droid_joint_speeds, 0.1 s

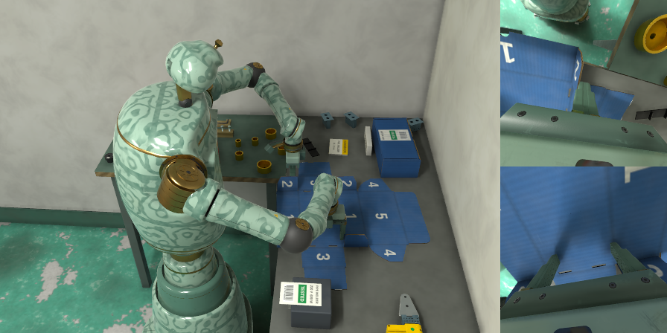R joints 71 15 -90 82 95 -96 12, 467 -40 15, 0 0 -100, 100 -6 0, 96. L joints 77 54 -96 120 96 -94 93, 383 229 65, 0 2 -100, 8 100 2, 0. Torso joints 322. Base. Camera 261 -1200 1222, -2 79 -61, 100 -2 -5

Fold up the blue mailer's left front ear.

[0.00, 0.00, 0.00, 0.00, 0.00, 0.00, -0.01, 0.13, -0.05, -0.37, -0.05, -0.08, -0.08, -0.08, -0.36, 1.00, 0.000, 0.000, 0.000, 0.00]
